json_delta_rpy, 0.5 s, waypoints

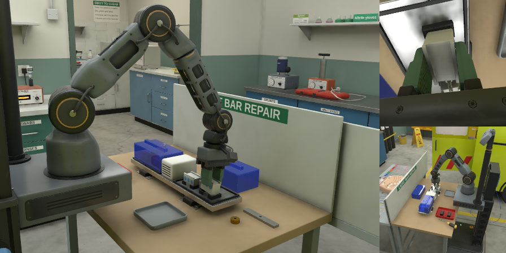R 441 -122 84, -14 -7 -99, -99 -2 14, 32. Base. Camera -241 -951 513, 57 79 -23, 81 -58 2

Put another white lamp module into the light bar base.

{"arm": {"position": {"x": -0.2, "y": -1.6, "z": -1.4}, "rotation": {"roll": -2.9, "pitch": -0.3, "yaw": 0.0}, "grip": 0.27}, "base": {"forward": 0.2, "left": 0.0, "turn_left": 0.0}}
